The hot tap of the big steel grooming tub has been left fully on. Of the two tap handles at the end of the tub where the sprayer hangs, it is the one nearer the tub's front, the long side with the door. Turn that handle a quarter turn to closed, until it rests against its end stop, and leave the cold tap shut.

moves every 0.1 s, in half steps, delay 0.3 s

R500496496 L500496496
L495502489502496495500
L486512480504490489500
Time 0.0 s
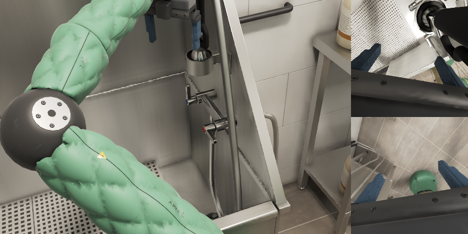C539 R682650472500600500590500456110e728615354 L496626470500600500590500456110e452592351

L477522471506486481500
L476530465507482474500
L479534463508480471500e443570471
R501498497 L487536466506480472500e455556464
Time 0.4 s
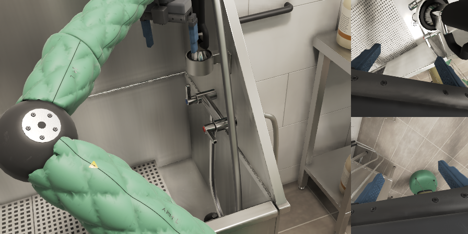C539 R682650472500600500590500456110e728615354 L493629466508600503592494462110e445598347

L495536467506480472491e466542459
L498536470506478472500e465546457
L500536469508478471482e464550455
R501496497 L504538471508478471500
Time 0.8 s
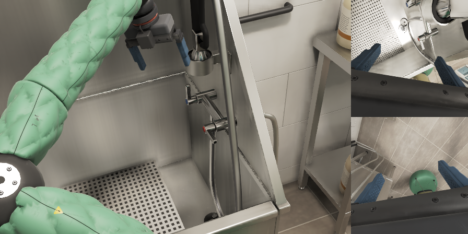C539 R682650472500600500590500456110e728615354 L489639459531594512593473477109e434611335

L506538472508478471491
L511538472509478473500
L516538474508478471491
L519538475510478470500
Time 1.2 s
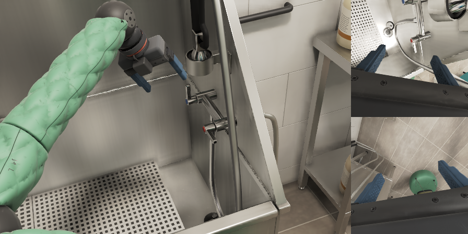C539 R682650472500600500590500456110e728615354 L490647454545586523589456489083e427620322

L520540477510480470491
L520538477508480471500e490526458
L522538478508478471491
L524536477509478473500
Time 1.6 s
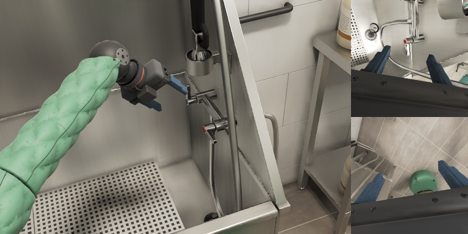C539 R682650472500600500590500456110e728615355 L494658448559571539577436500065e423628308

L524538477509480473497e487548469
L525540479510478470500e481572471
L526538480510480470500
L525536479508480471500
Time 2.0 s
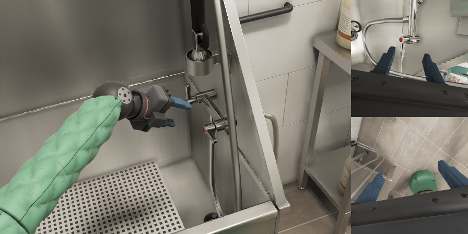C539 R682650472500600500590500456110e727615355 L499667444565554553560421507053e421634296

L525536479509478473500e490560476
L525536479511478472500
L523532479509482473500
L519532479507482474500
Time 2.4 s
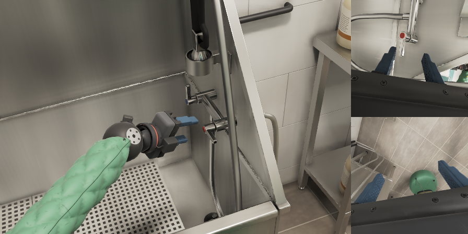C539 R682650472500600500590500456110e727615355 L505676440565535567540409509053e419648288

L515526481507484479500e496556491
L511520486507488483500
L508512489504492487500
L504504494502496495500
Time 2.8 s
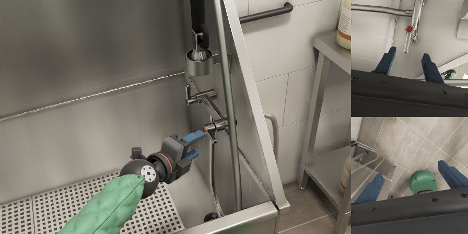C539 R682650472500600500590500456110e727615355 L509683437561519577522403507053e418660282

hold
hold
hold
hold
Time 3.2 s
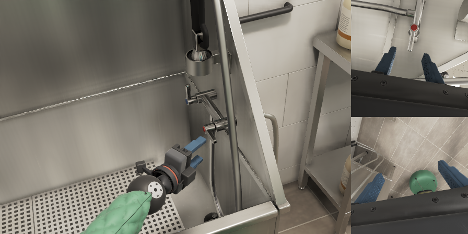C539 R682650472500600500590500456110e727615355 L509684436560516579518402506053e418665281

hold
L500492496
L502492495
hold
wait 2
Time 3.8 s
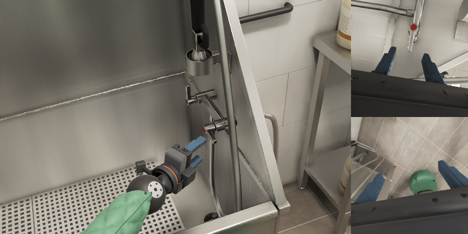C539 R682650472500600500590500456110e727615355 L509684436560516579518402506053e418664281

L515500521500500500493
L530504543500500500485
L541508555
L540508554502498499481
L531504540
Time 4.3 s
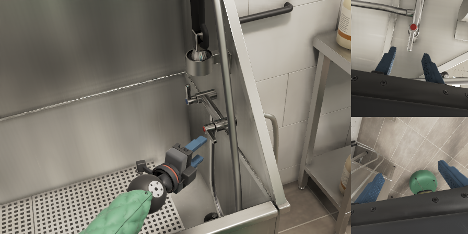C539 R682650472500600500590500456110e727615355 L513685440560516579518402506050e417661289

R501494493 L521500525500500500500
L512496510
L504496500
hold
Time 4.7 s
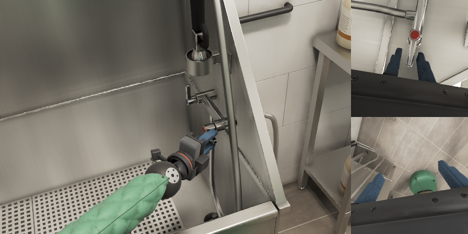C539 R682650472500600500590500456110e727615355 L519687450559515579517402506031e417654304

L499498498500500500469
hold
L501496497
hold
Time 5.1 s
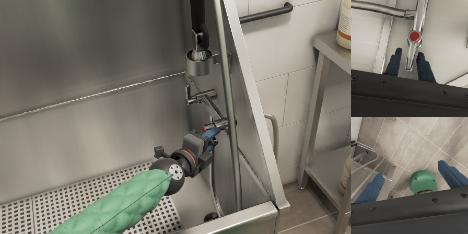C539 R682650472500600500590500456110e727615355 L520687451560516579517402506031e417653305

hold
L501496497489500496500
L501494497479500493500
L501490497469500491500
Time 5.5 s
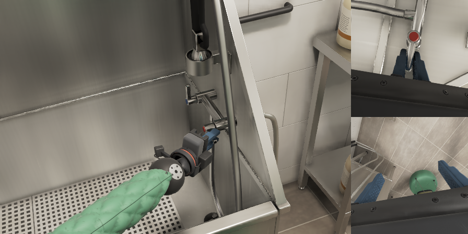C539 R682650472500600500590500456110e727615355 L520686451560515579517402506014e417654305

L499490498464500491500
L499488498462500490500e519428524
L499488498463500489500e513452522
L497488499463500489500e511466526
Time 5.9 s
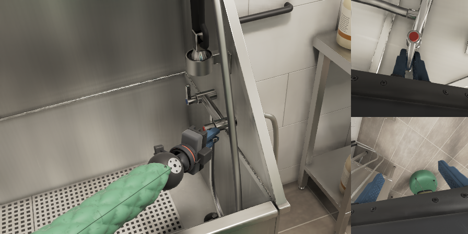C539 R682650472500600500590500456110e727615355 L520685451561524575511403523014e419641306

L498488501463500489500e505480529
L498488501463500489500e505488533
L499488503463500489500e503498537
L499488503463502489500e499508538
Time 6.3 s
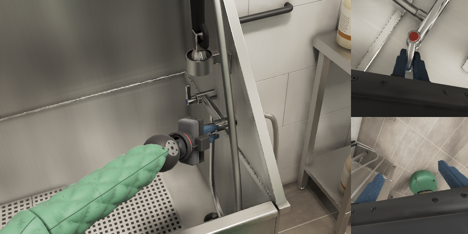C539 R682650472500600500590500456110e727615355 L520683451564540565501414551014e421633309

R502496495 L497488504463502489500e499508543
L498490505463502489500e499512547
L498490505465502488500e496528549
L498490505466502490500e496528551
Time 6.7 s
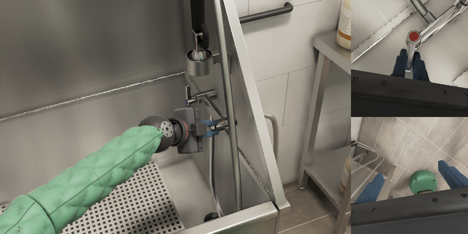C539 R682650472500600500590500456110e727615354 L519681453569550552493433574014e422633313

L496490506465502488500e497524553
L496490506465502488500e496536555
L497492508465502488500e496542558
L497492508465500488500e500534558
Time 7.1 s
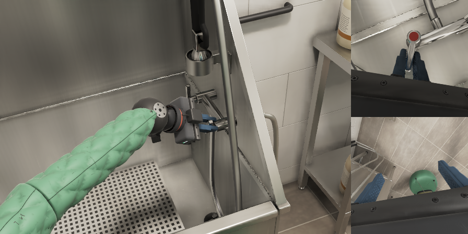C539 R682650472500600500590500456110e728615354 L519679454573556539489453588014e421636320

L497492508467500487500
L496494509467502487500e502538557
L495494507470502488500e500546554
L496494506475502490500e502538548
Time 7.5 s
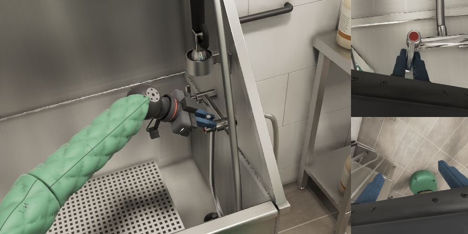C539 R682650472500600500590500456110e728615354 L518678456579557521485484598014e421642329

L498496505483502493500
L497496504
L496496504491502496500
R500500500
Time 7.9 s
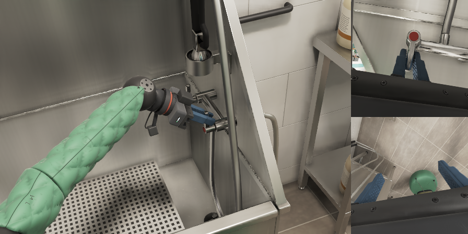C539 R682650472500600500590500456110e728615354 L518678457582555512485502599015e421647335

hold
L496496504495500498521
hold
hold
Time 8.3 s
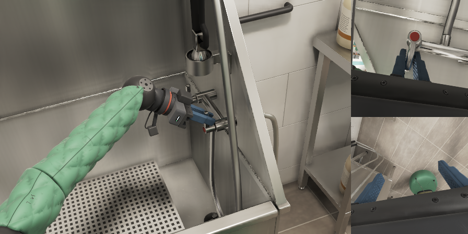C539 R682650472500600500590500456110e727615355 L518678457583555510485504599015e421647335

hold
R504496494 L499492494499502498510
L481484485
L459476480500500500514
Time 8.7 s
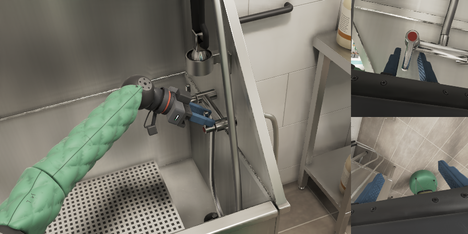C539 R682650472500600499590500456110e727615355 L517679459583554509485506599036e421648336

R500496496 L436472480
L423470485500500500517
R500498500 L414466489
L417466490500500500511
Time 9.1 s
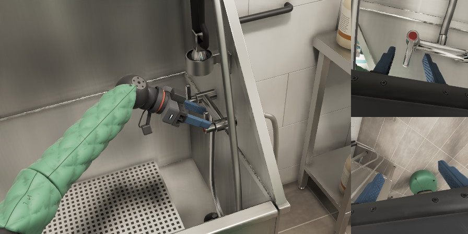C539 R682650471500600500590500456110e728615354 L509675455584554509485506599060e420645331

L433472491e496516497
L454480494e494538510
L476488496e496530515
L494494496
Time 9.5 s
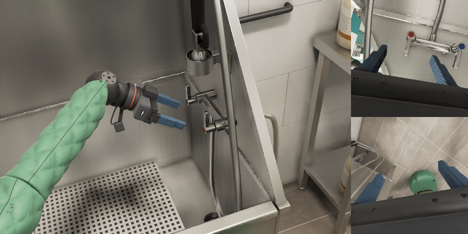C539 R682650472500600500590500456110e728615355 L491669454584554509485506599089e419645324

R503498496
hold
hold
R500496496
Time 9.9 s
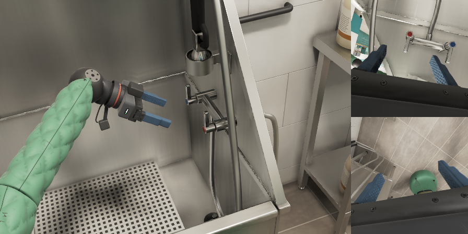C539 R682650472500600500590500456110e728615355 L488668454584554509485506599089e419648324

hold
hold
hold
L500496496
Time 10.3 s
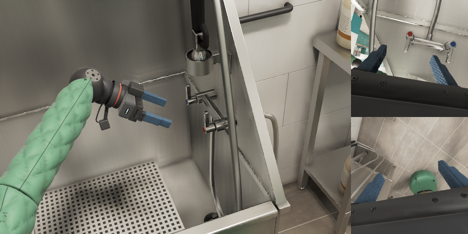C539 R682650472500600500590500456110e728615354 L488668454584554509485506599089e419648324

hold
L501496497
hold
hold
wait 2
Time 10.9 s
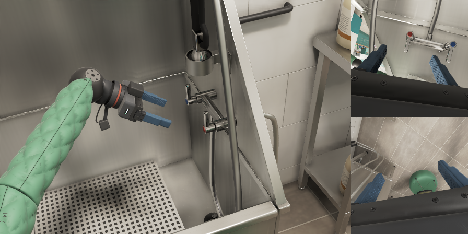C539 R682650472500600500590500456110e728615354 L488668454584554509485506599089e419648324

hold
hold
hold
hold
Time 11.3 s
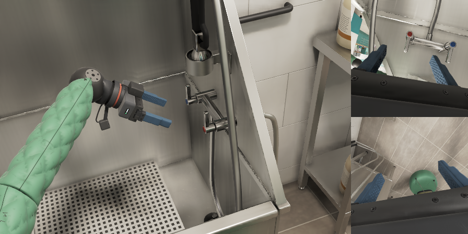C539 R682650472500600500590500456110e728615354 L488668454584554509485506599089e419648324

done
